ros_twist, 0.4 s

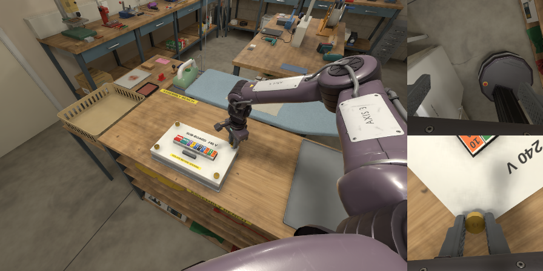R 549 -330 967, 0 0 -100, 99 12 0, 24. L 367 430 1221, 0 0 -100, 22 -98 0, 110. Base. Head -21 49. Camera 129 -27 1597, 61 -23 -75, -35 -94 0

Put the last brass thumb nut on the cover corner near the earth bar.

right_twist: {linear: {x: 0.000, y: 0.000, z: -0.014}, angular: {x: 0.00, y: 0.00, z: 0.00}}
right_gripper: {position: 0.000}
left_twist: {linear: {x: 0.000, y: 0.000, z: 0.000}, angular: {x: 0.00, y: 0.00, z: 0.00}}
left_gripper: {position: 0.110}
cmd_vel: {linear: {x: 0.000, y: 0.000}, angular: {z: 0.000}}
head: {pan: 0.00, tilt: 0.00}
